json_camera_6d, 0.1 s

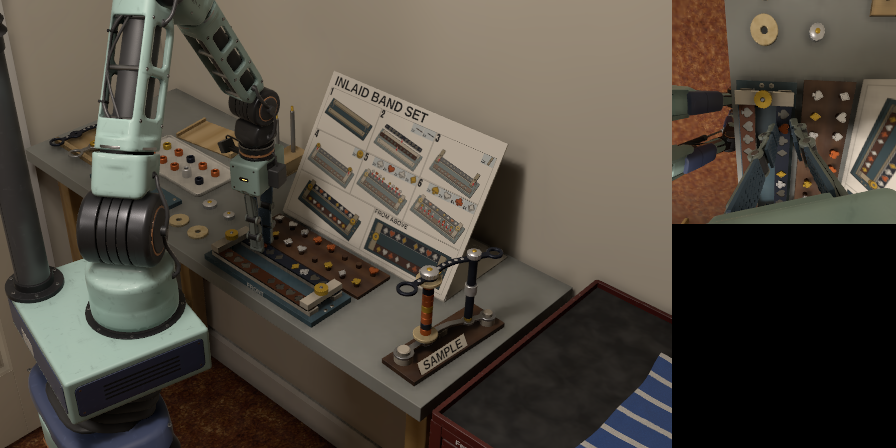R -140 24 1828, 0 83 56, 45 -50 74, 23. Base. Camera 1093, 0 -83 -56
{"arm": {"position": [-0.140, 0.024, 1.828], "rotation": [-0.893, -0.253, 0.372, 0.450, -0.503, 0.737], "gripper": 0.023}, "base": [0.000, 0.000, 0.000]}

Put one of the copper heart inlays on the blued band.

{"arm": {"position": [-0.140, 0.023, 1.826], "rotation": [-0.894, -0.253, 0.371, 0.449, -0.502, 0.739], "gripper": 0.032}, "base": [0.000, 0.000, 0.000]}
